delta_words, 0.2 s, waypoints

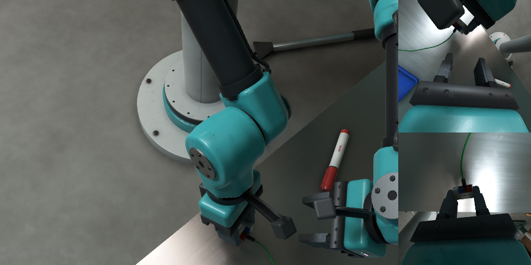R 62 722 254, 15 96 -24, -57 -11 -81, 34. L 175 662 239, -62 76 21, 18 -13 97, 46. Camera 769, 0 86 51, 100 0 0

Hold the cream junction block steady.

R left 1 up 5 away 2 tipnear 3 ccw 9 close 34 L left 15 down 11 away 1 ccw 2
